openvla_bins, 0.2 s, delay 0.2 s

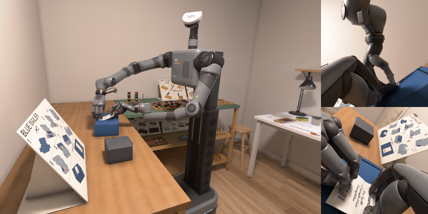R -382 58 1152, -5 97 26, 2 26 -97, 29, tips 17 23 123, 25 68 124, 6 70 125, -15 70 121. L -308 45 1168, -77 63 -11, 55 74 40, 0, tips 17 -38 124, 24 -54 124, 6 -55 125, -14 -43 56. Base. Camera 452, 4 -97 -25

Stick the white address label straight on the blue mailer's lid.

128 128 128 128 128 128 90 128 128 128 128 129 127 128 129 128 128 128 128 128 128 128 128 128 128 92 128 136 127 128 122 127 128 123 128 128 127 130 128 128 128
